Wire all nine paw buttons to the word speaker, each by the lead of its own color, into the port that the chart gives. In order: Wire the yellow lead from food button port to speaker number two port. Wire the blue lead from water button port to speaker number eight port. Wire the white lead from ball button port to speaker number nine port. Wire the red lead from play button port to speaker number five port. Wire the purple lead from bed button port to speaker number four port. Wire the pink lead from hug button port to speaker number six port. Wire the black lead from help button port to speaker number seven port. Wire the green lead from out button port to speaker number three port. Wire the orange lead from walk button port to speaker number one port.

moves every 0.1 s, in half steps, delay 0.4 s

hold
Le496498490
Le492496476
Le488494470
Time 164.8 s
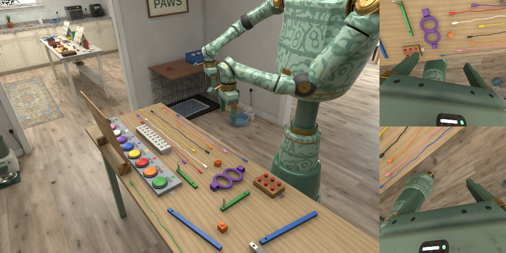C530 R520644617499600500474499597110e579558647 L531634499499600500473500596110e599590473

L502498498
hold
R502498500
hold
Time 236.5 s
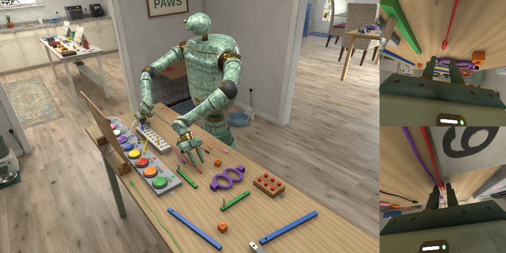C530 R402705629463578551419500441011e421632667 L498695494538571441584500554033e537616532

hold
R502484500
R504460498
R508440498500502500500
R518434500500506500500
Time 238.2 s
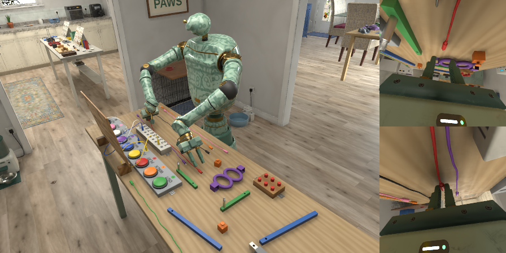C530 R413705635471578556412500453010e419629668 L497695494538571441584500554033e537616532

R498478502
R492460508502500502508
R468456530504498502500
R442460554508496504503
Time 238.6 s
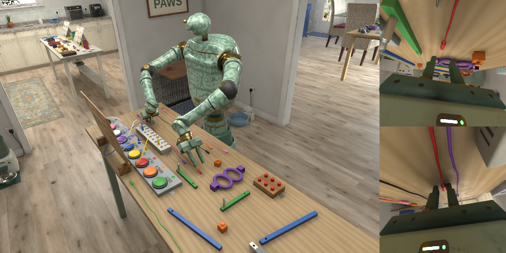C530 R413706635471578555412500453019e419629668 L498695494538571441584500554033e537616532

R424478570516494510500
R422494572522494512500
R434500560520494512500
R452500546514494510500e494512524
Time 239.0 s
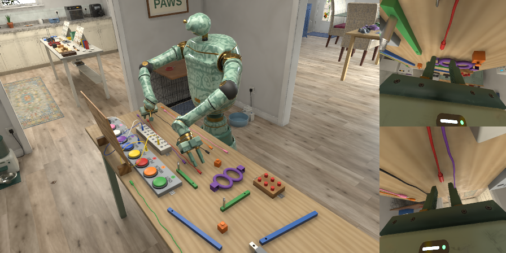C530 R410699638469577556412500452027e416624671 L498695494538571441584500554033e537616532

R474500526508496506500
hold
hold
R502498500
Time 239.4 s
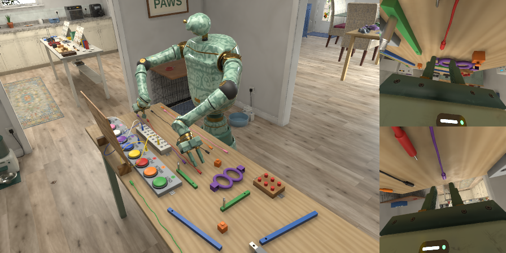C530 R394696652461567564414500448031e411622679 L497695494538571441584500554033e537616532

hold
hold
hold
R502524500500504500492
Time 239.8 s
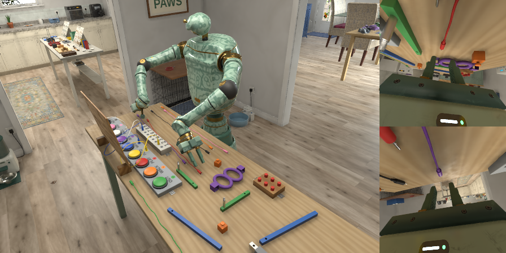C530 R391696655459563565415500447031e411623681 L498695494538571441584500554033e537616532

R502544500500508500500
R500544500
R500532500500502500500
R502518502
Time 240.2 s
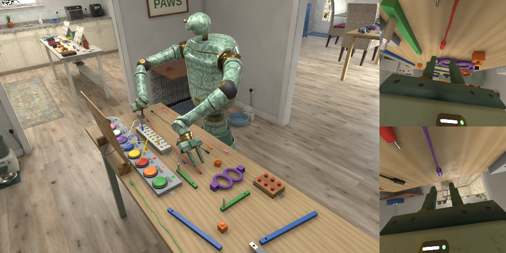C530 R391696656459563565415499447031e411623681 L497695494538571441584500554033e537616532

hold
hold
hold
R502502500500500498477
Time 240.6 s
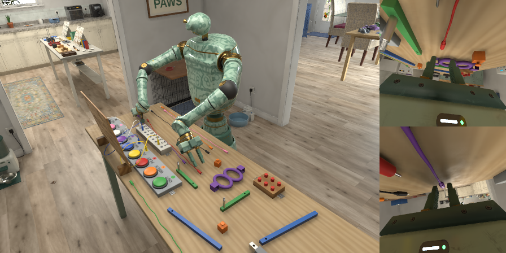C530 R391705656462563568413500451023e414630678 L497695494538571441584500554033e537616532

hold
hold
hold
hold
hold
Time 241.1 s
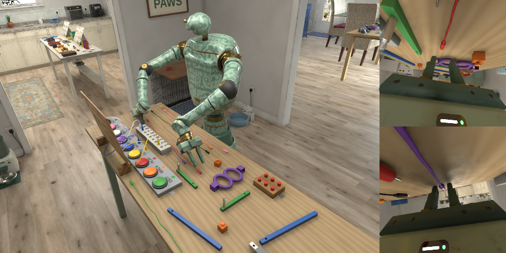C530 R391705656462563568413500451021e414630678 L498695494538571441584500554033e537616532

R504480498
R508456496
R508436492
R512428492
R522428498
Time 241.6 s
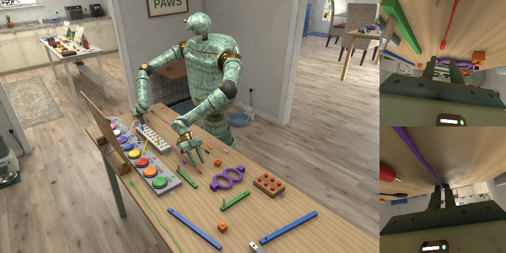C530 R391705655462563568413500451011e414630678 L498695494538571441584500554033e537616532

R534436508502504500500
R550460520
R562486532502504500500
R560512536502506500500
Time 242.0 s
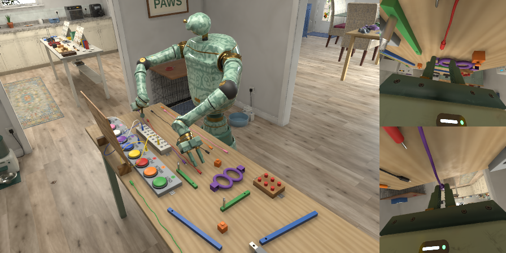C530 R393691654462564567413500450011e411620678 L498695494538571441584500554033e537616532

R546532534e498520506
R526554528e498546510
R504566520e502556512
R496566514e504556510
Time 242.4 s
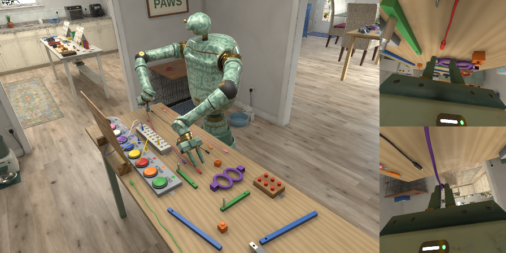C530 R406686659463563568412500452011e410610679 L498695494538571441584500554033e537616532

R496558510498500500500e506550510
R500542506e506536508
R500522502498500500514
R500510500498500500508
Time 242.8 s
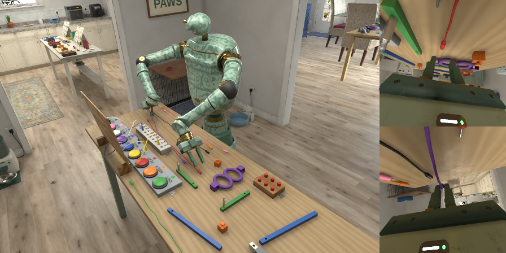C530 R408697664464563569411501454011e410618680 L497695494538571441584500554033e537616532

hold
hold
R502496500
R502478500
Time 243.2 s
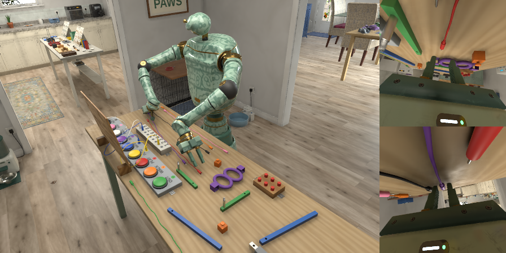C530 R408705665465563569411500454025e412626681 L498695494538571441584500554033e537616532

R502458492500500500508
R504448460496500498500
R508450426492502496510
R512474404486504492500
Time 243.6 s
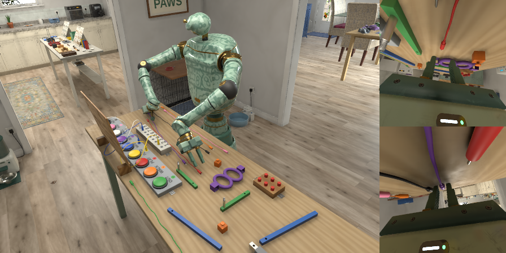C530 R408705664465564569411500454019e412626681 L497695494538571441584500554033e537616532

R514500396478506490500
R512510410480506490500e520526470
R508508432484504492500
R504504464490502496500
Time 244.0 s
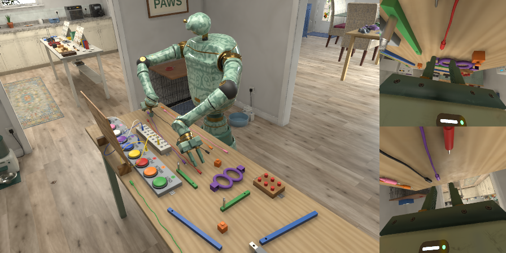C530 R410694650468569565411500455030e413618674 L498695494538571441584500554033e537616532

R502500490
hold
hold
hold
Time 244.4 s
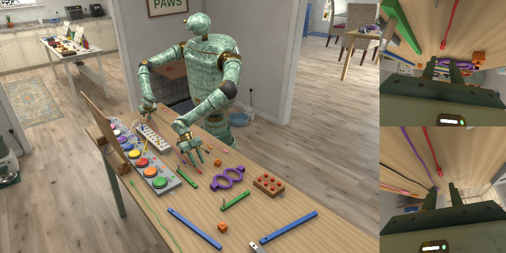C530 R411696636474577558409501458030e416622669 L497695494538571441584500554033e537616532

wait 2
R502524502500500500489 L496524496500500500487
R504546502 L492548490
R504546500 L494548492498502500500
R502532500 L498536498
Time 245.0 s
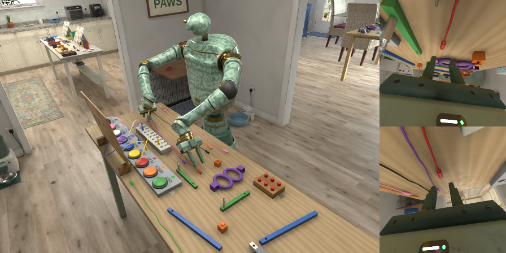C530 R411696635474578557409500458030e417622668 L498695494538571441584500554033e537616532

R502518502 L502518502
L502504502
hold
hold
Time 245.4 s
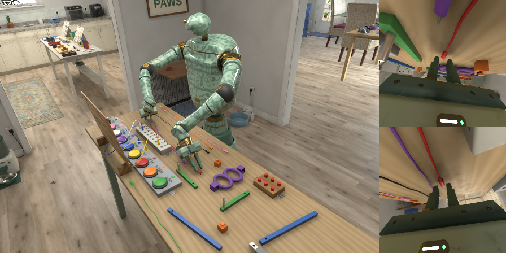C530 R412703635474578557409501458019e419628668 L496703492538571440584500554020e533621534

R500500500500500500481 L500500500500500500480
hold
hold
hold
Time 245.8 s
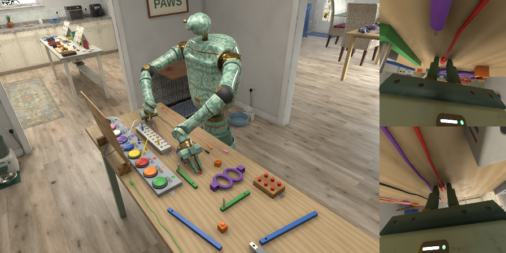C530 R412706635474578557409500458019e419630667 L496705493538570440585500553020e532622534

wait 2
R504470496496500502500 L496470506502498502500
R506442488492504502500 L492440510502496506500
R506430484484510502500 L490428514504488516500
R508432480476516504500 L486434514506482526500
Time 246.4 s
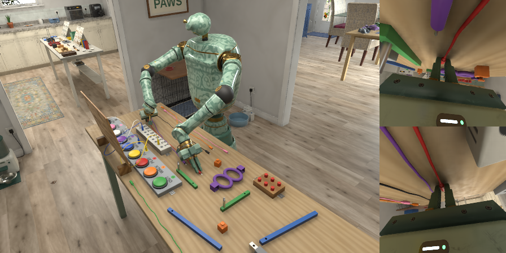C530 R412706635474578557409500458011e419630667 L496705493538570440585500553011e532622534

R506436478472518504500 L484438514508478530500
R504440478470518504500 L484440512510478530500
R504440478470518506500 L484442512510478530500
R504440478470518506500e484466530 L484442512508478530500e530466498
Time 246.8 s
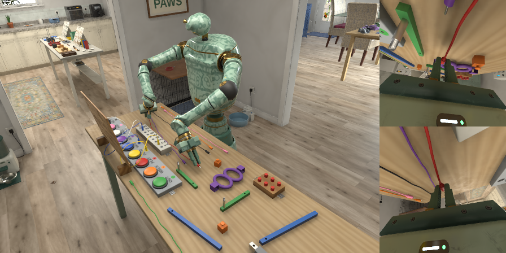C530 R413692632475584549407493465011e415619670 L494692495533576445580508560011e539614532

R504442478470518504500e486470532 L484442512508478530500
R504442478470518504500e488468530 L484442514508478530500
R502440478470518506500e490468528 L484442512508478530500
R502440478470518506500e492470528 L482442510508478530500
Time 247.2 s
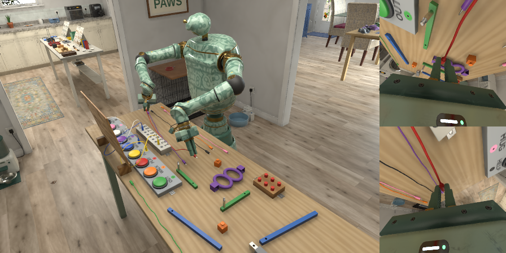C530 R414681627476591534404483478011e412611675 L491680498524586454567519571011e544609530

R502442476470518506500 L480444510508478530500
R500446474472518504500 L478446510508480530500
R498450472472518504500 L478450510508480530500
R496454470470518506500 L476454508508478530500
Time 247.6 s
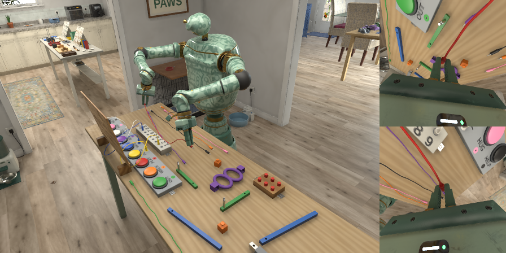C530 R414668622476596515403476497011e409604682 L487667500510592462549528582011e551603530

R494456468468518506500 L474458506508478530500
R492460464470516506500 L472462506508480530500
R488466460470516506500 L468466504508480530500
R486472458470518506500 L466470502508478530500
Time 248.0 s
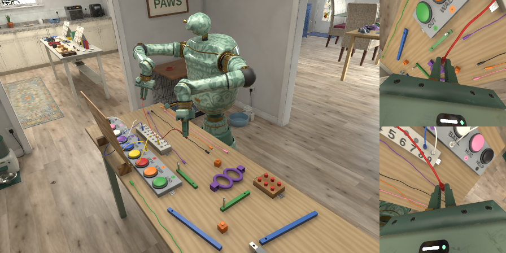C530 R414656616473596497405474516011e408598686 L482656502494595469528532591011e557600531

R484478456470518506500 L462476500508478530500
R480482452468516506500 L460482500508478530500
R478486448468516506500 L456488498508480532500
R474492444470518506500 L454492496508480532500
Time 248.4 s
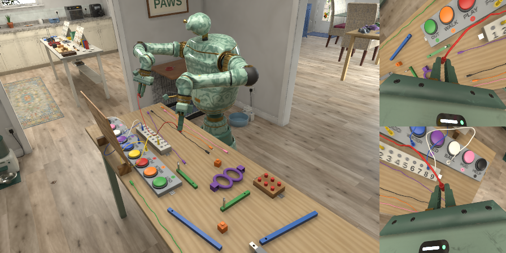C530 R412648608467592480409475534011e408596688 L476648503477593473506529595011e560599531

R472498440468518506500 L454496496506480530500
R468500438466518506500 L454500496506482528500
R468502438468518506500 L450502494506480528500
R470504436470516506500 L446504494506480528500
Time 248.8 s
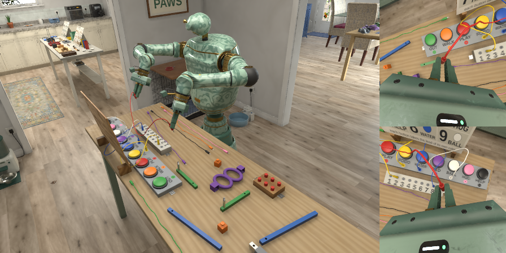C530 R406644595459583463417482553011e408600685 L465644503458587474482520596011e559600531

R474504424472516508500 L434504500506480530500e466506498
R478506412476514506500 L420506506506480528500
R484508402482508504500 L406508518504486520500
R496512402490504504500 L404516528502494510500
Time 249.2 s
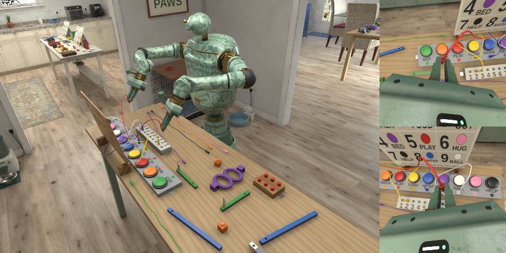C530 R400645583451573452425492565011e409605681 L456645502447580471466511593011e557602530

R522528428 L428536538
R550544464498498502500 L460558542498502502500
R568556506 L494564538
R574562534500498500500e492532516 L514560530
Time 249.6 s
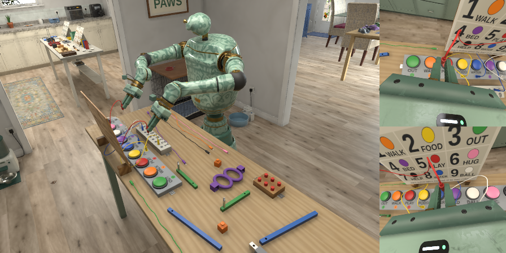C530 R395646564444564447431500572011e416611667 L437646504438571468455500589011e546604530

R574566546500498500500e488534522 L522558526500502500500
R576566548502498500500e494538518 L524560526e516520498
R572568546502498500500e500542514 L526568524500502500500
R566568542e506544510 L526572526500504500500
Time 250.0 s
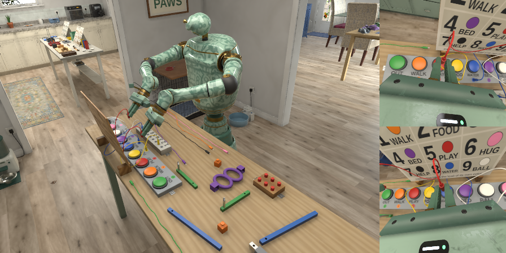C530 R406657558444562446431500572011e423617658 L430659512437570468455500589011e536609532

R552572532502498500500e510546506 L520576522
R536570522e512542504 L514570516
R522554514e512532502 L510552510
R514538508e508520502 L506534506
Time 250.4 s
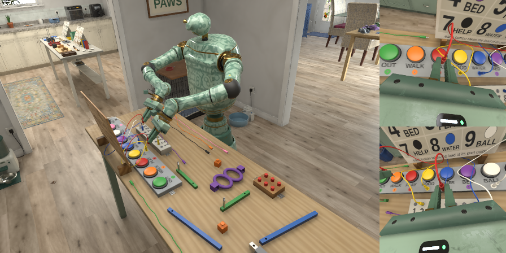C530 R424673569445562445429500571011e422627663 L436675518436570469457500590011e541616531

R508522504 L504518504
R504512504 L502510502
L500504500
hold
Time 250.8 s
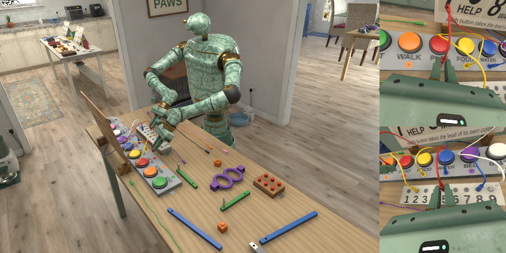C530 R429685572445563445429500570011e424634663 L438687520436571470457500590011e541622532

hold
hold
hold
hold
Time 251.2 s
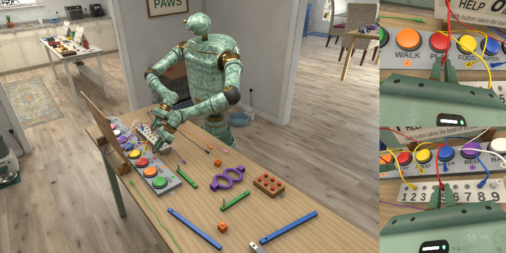C530 R430687572445563445429500570011e424635663 L438689520436571470457500590011e541623532

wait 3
R494504494 L500504500
R488508488 L500508498
R486510486 L500510498
R486510486 L500510498
R492512492 L500510500
R498512498 L502512500
R500512502 L502514500
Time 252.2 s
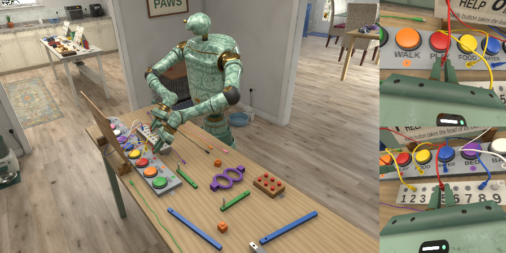C530 R428688571445563445429500570011e425636663 L438690520436571470457500590011e540624533

R500514502 L500514502
R500516500 L500514502
R502518500 L500516502
R500522500e506504498 L500522502
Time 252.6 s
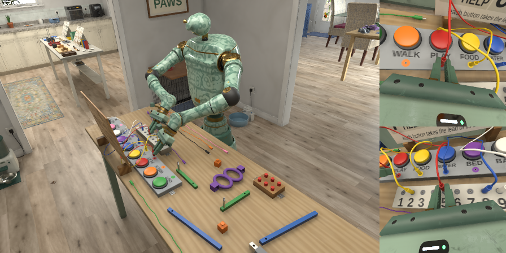C530 R426691569445563445429500570011e426636662 L438693519436571470457500590011e540625533

R500522500e504504498 L500522502
R500520500e504506500 L500520502
Re502504500
hold
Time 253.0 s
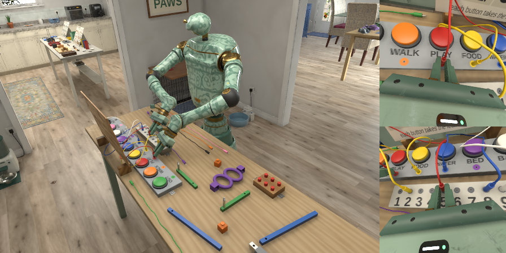C530 R426694569445562445429500570011e427638662 L438696520436570469457500590011e539627534

hold
R500506500 L502506502
R502500500502500496514 L502500502502500498515
R502498500502500498510 L502500502502500498510
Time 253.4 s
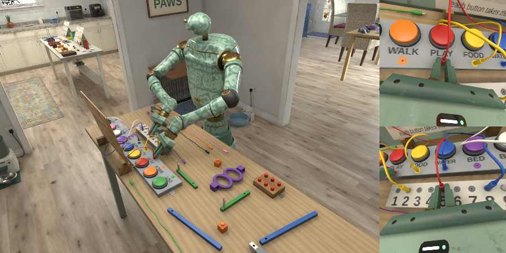C530 R426695569444561444429500570011e428639662 L438697520435569469457500590011e539628534

hold
R500498502
R502498504 L502496502
R508488510 L512488506
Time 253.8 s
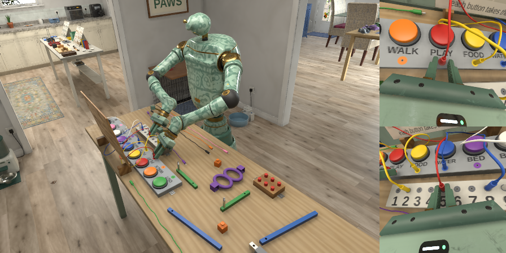C530 R426695569445562444429500570021e427639662 L438698520436570469457500590026e539628534

R518472520 L524472510
R528444528e480482514 L534444516500502500500
R528424536502498500500e474470516 L540424520500502498500
R520432548514494498500e468462522 L540430516496508488500
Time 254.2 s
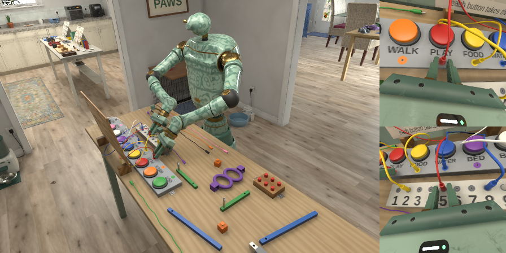C530 R427695570445563445429500570021e427638662 L439697520436570470457500590021e539628534

R506456560526488496503e464458528 L536450510494516476503
R494480560532486496500 L528476504494520470500
R488496558534484496500 L522492500492522470500
R486504556536484494500 L520502496490522470500
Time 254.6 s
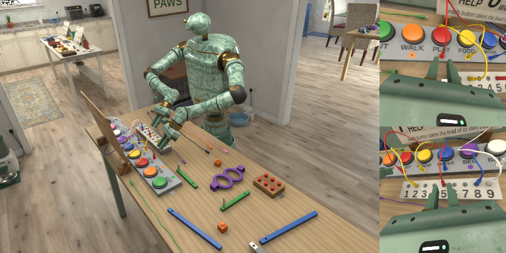C530 R432682576446564445428499569021e423635665 L446684523436571470458501591021e548622532

R484506554536484494500 L520504496492522470500
R484508554534484496500 L520502496492522470500
R484508556534484496503 L520502496490522470503
R484506556536484494500 L520502496490520470500
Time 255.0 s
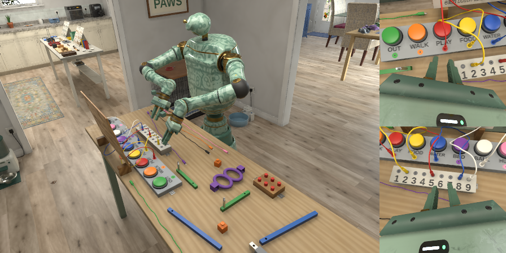C530 R431679589454577456420486559024e416627671 L452680524448581474474514595024e550614530

R484506556536484494500 L520502496492520470500e474480502
R484506556534484496500 L520504494492520470500
R484504558534484496500 L518502494490520472500
R484506558536484496500 L518500494490520472500
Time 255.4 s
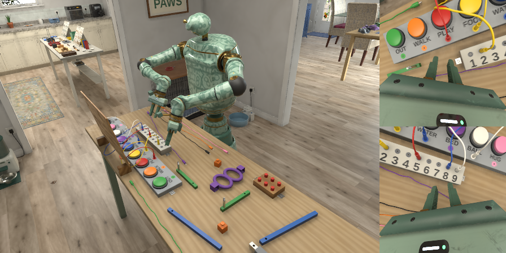C530 R427681603463589474412475541027e411621678 L457681522466590474497526596027e545610530

R484504558536486496500 L520500494492520470500
R484504556536486494503 L520500494492520470503
R482504556534484494500 L520500494490520470500
R482502558534484496500 L520500494490520470500
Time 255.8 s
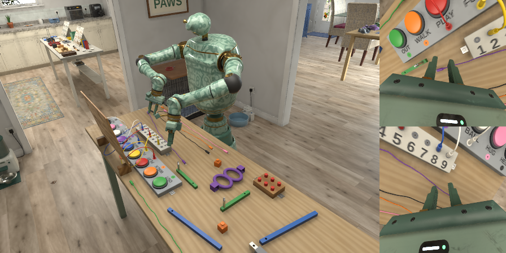C530 R424682615468594493407470523027e410617682 L461682521482594472518531593027e540607531

R484502558536484496500 L520500494492522470500
R484502556534484496500 L518502494492522472500
R482504556534484496500 L518502492490520472500
R482506558536484496500 L520502494490520470500
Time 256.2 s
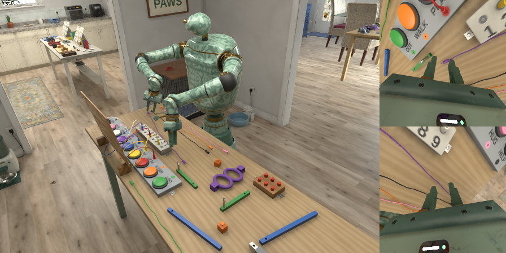C530 R420683627471595514405470504030e409613684 L465682520499594467539531587030e534605532

R482508556536484496503 L518506494492520470503
R482510554534486496500 L518510492492520472500
R482514556534486496500 L520514492490520472500
R482520556534484496500 L518518494490522470500
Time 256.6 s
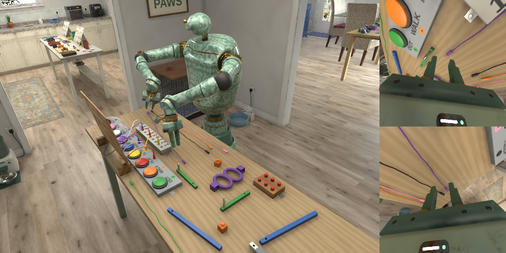C530 R417684638471590532404474487030e408611684 L469683518512591460557527578030e530605533

R482524554534484494500e502522498 L518524494490522470500
R482530552534484496500 L516530492490520472500
R482534552532484496500 L516534492492520472500
R486528544526486496500 L514530494494518476500e488536508
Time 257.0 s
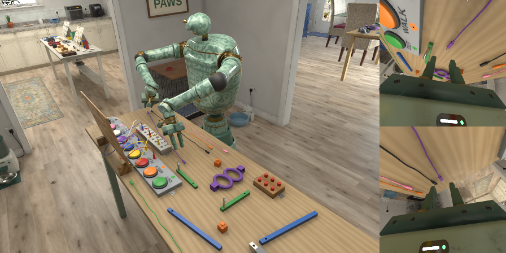C530 R413688652469579553406485468033e408612684 L473686516526583450575515564033e523607536

R490520532520490498500 L510520496494512484500
R496510516 L506510498496506492500
hold
R500500502500500500500
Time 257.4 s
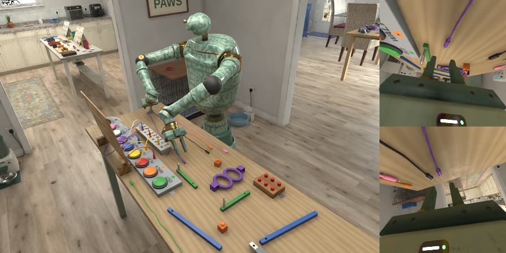C530 R409694663465566566410498456033e409618683 L476693515534573441586502552033e518613538

hold
hold
hold
hold
R502522500500506500487 L500526498500502500487
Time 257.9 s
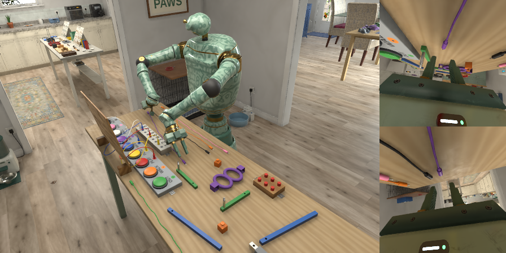C530 R408696665464563568412500453033e410619683 L477694514535571439587500549033e517615539

R502546500500512502500 L498550498500504500500
R500546498 L500550498
R500532498500504500500 L500536500
R502516500 L500520502
R502506502
hold
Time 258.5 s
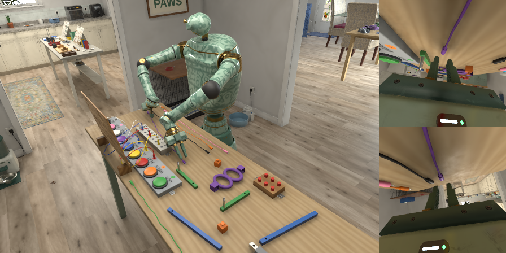C530 R408701665467563570409500458020e411623682 L477700514534571438588500548020e516619540

hold
R500500500500500500480 L502500500500500500480
hold
hold
